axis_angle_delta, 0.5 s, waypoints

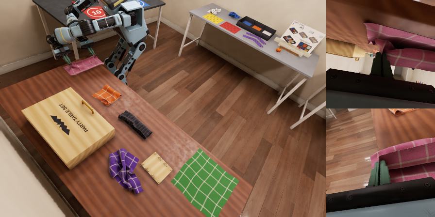R 367 183 49, -15 86 -49, 98 17 0, 2. L 573 223 52, -15 86 -49, -98 -18 0, 2. Base. Camera 822 1451 1005, -50 -41 -76, -78 60 19

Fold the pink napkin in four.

right position: 0.3 -1.8 -1.7; rotation: 0.99 0.15 0.01 2.3; gripper: 0.1
left position: 0.4 -1.8 -1.7; rotation: 0.98 0.05 -0.17 2.3; gripper: 0.0
base: 0.0 0.0 0.0
